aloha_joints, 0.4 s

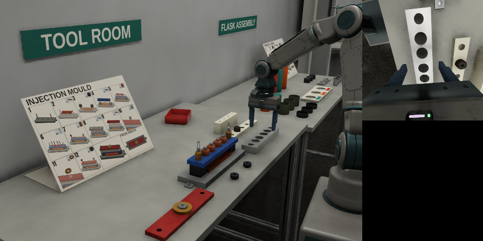R joints 75 22 48 113 -19 54 -103, 413 -253 70, 0 1 -100, 100 -8 0, 78. Torso joints 429. Base. Camera 48 1138 566, 44 -84 -32, -89 -46 0
[1.313, 0.382, 0.834, 1.974, -0.340, 0.939, -1.799, 0.71, 0.429, 0.000, 0.000, 0.000]

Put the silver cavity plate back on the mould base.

[1.304, 0.389, 0.826, 1.981, -0.351, 0.926, -1.787, 0.71, 0.429, 0.000, 0.000, 0.000]
